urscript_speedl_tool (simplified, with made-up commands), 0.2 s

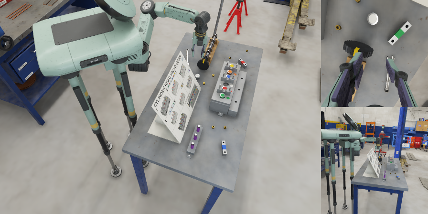R 215 974 1158, 0 100 1, -100 0 5, 46. Base. Camera 1107, -2 80 60, 100 3 0

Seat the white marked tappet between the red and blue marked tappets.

speedl(in_tool([0.187, -0.020, 0.040, 0.00, -0.01, 1.25]), a=5)
rq_move(157)
set_base([0.000, 0.000, 0.00])
